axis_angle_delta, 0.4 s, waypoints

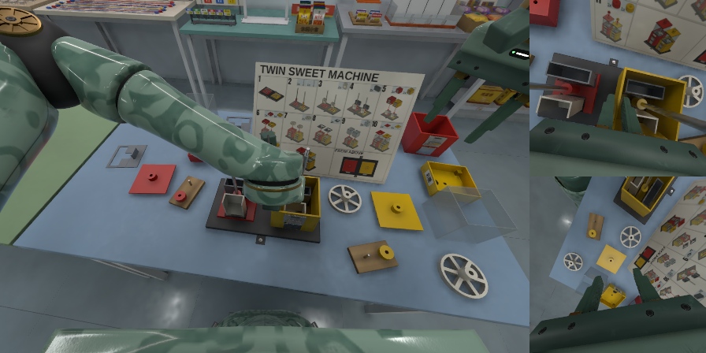R 427 -304 297, -2 2 -100, 78 62 0, 53. L 416 -23 99, 41 -6 -91, -14 -99 0, 14. Base. Head 0 54. Camera 176 0 498, 59 0 -81, 0 -100 0

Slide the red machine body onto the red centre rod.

right position: 5.0 -7.0 -4.0; rotation: 0.19 0.06 -0.98 37.0; gripper: 4.5
left position: -2.0 5.0 7.0; rotation: 0.61 0.14 0.78 0.6
head: 0.4 0.1
